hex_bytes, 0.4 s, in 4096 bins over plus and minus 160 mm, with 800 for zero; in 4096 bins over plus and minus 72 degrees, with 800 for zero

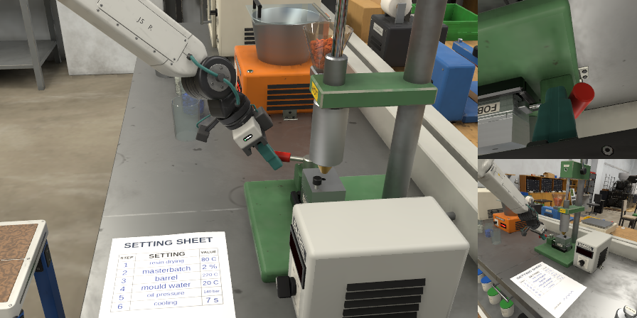R 75 509 869, 58 81 4, -8 1 100, 0. Camera 569, 0 50 87, 100 0 0

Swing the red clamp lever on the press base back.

7569FE8BF7FF8007FFFD7
